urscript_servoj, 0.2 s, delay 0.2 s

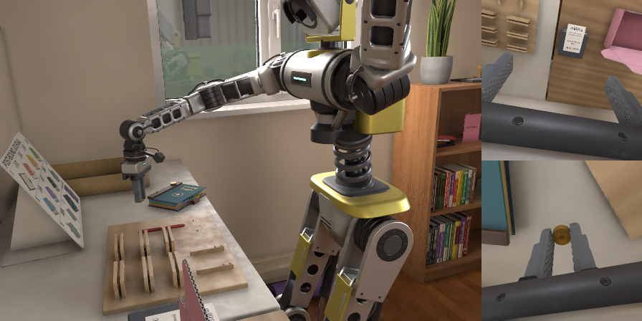R joints 67 48 -83 74 -102 77 -130, 508 -322 64, 0 0 -100, 41 91 0, 21. L joints -22 141 50 83 -44 107 -148, 391 266 527, 0 0 -100, 0 100 0, 110. Torso joints 448. Base. Camera 494 909 504, -24 -93 -27, -97 26 -4
servoj([1.1777, 0.8377, -1.4409, 1.2935, -1.7785, 1.3402, -2.2614]) # right
rq_move(207) # right
servoj([-0.3914, 2.4578, 0.8693, 1.4462, -0.7714, 1.8624, -2.5812]) # left
rq_move(0) # left
set_torso([0.448])
set_base([0.000, 0.000, 0.0000])

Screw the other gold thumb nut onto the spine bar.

servoj([1.1584, 1.0321, -1.4268, 1.3084, -1.7181, 1.3107, -2.7397]) # right
rq_move(255) # right
servoj([-0.3920, 2.4576, 0.8690, 1.4459, -0.7724, 1.8622, -2.5820]) # left
set_base([0.000, 0.000, -0.0003])
